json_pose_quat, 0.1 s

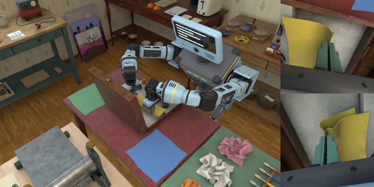R 562 -243 76, 1 1 -100, -100 1 -1, 3. L 558 -54 74, -1 -1 -100, 100 1 -1, 2. Base. Camera 1249 653 1126, -48 -56 -67, -74 68 -4
{"right": {"position": [0.562, -0.243, 0.076], "rotation": [0.007, -0.705, 0.709, 0.001], "gripper": 0.003}, "left": {"position": [0.558, -0.054, 0.074], "rotation": [0.002, 0.702, 0.712, -0.008], "gripper": 0.002}, "base": [0.000, 0.000, 0.000]}

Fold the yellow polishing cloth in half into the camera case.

{"right": {"position": [0.571, -0.243, 0.067], "rotation": [0.007, -0.705, 0.710, 0.001], "gripper": 0.006}, "left": {"position": [0.567, -0.054, 0.065], "rotation": [0.003, 0.702, 0.712, -0.007], "gripper": 0.000}}
